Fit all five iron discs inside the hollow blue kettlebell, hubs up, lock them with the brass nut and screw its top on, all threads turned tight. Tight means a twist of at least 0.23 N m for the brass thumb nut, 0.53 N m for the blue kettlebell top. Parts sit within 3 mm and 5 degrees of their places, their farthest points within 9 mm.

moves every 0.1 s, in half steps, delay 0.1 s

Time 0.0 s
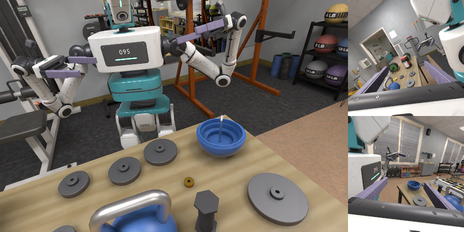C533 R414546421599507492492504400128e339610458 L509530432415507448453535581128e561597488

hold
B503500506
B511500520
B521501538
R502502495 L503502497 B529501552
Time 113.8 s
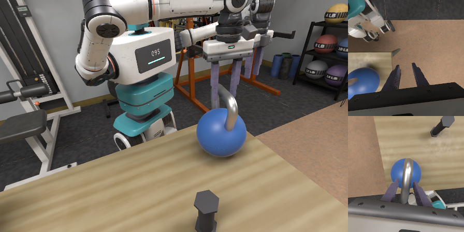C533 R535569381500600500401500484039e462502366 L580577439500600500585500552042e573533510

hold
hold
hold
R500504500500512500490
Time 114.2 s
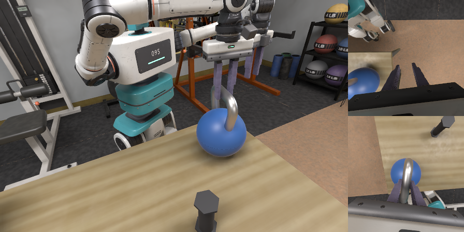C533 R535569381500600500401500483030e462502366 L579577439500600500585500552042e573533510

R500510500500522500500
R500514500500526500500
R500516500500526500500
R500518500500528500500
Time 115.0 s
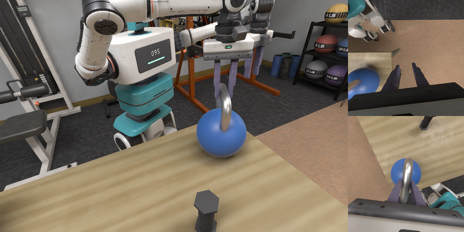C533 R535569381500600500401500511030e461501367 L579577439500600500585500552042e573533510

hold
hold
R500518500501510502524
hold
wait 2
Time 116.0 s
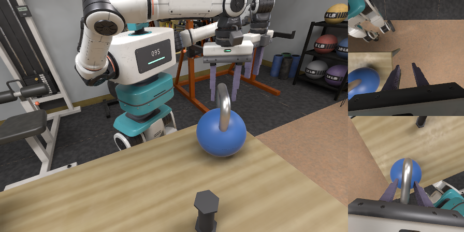C533 R535571381500600500402500518054e461501367 L579577439500600500585500552042e573533510

hold
hold
R500486500500500500506
R498470501
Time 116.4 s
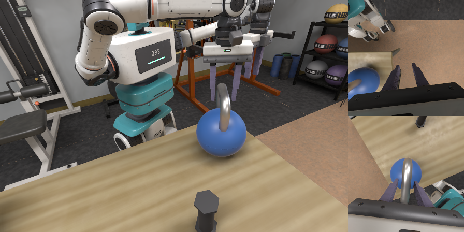C533 R535571381500600500402500518054e461501367 L579577439500600500585500552042e573533510

R491450503
R480434505
R467426510
R454426514
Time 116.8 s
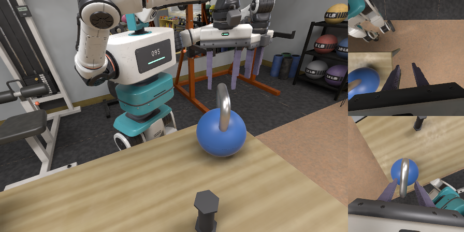C533 R533561381500600500402500518060e459497368 L580577439500600500585500552042e573533510

R446434515
R446448515
R455464512
R471478508
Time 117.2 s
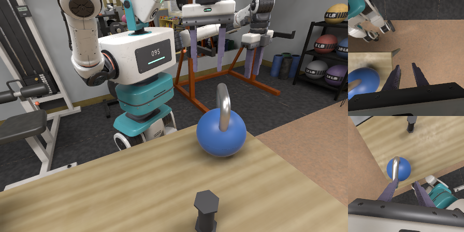C533 R521546385501600500402500518060e449491369 L579577439500600500585500552042e573533510

R487490505
hold
hold
hold
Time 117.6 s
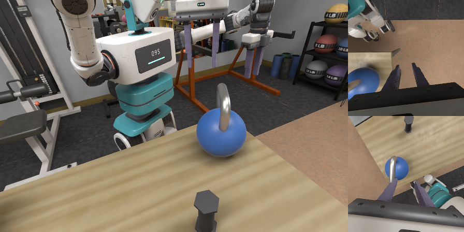C533 R518544385500600500402500518060e446489368 L580577439500600500585500552042e573533510

hold
hold
hold
hold
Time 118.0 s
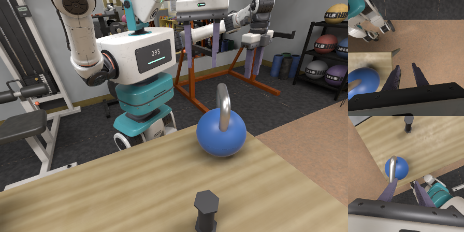C533 R518544385500600500402500518060e446490368 L579577439500600500585500552042e573533510

hold
hold
hold
hold
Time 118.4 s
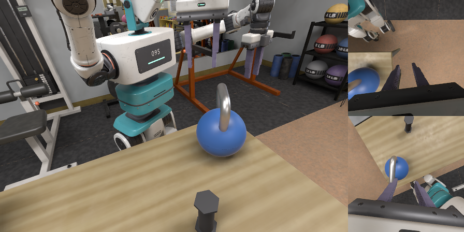C533 R518544385500600500402500518060e446490368 L579577439500600500585500552042e573533510

done
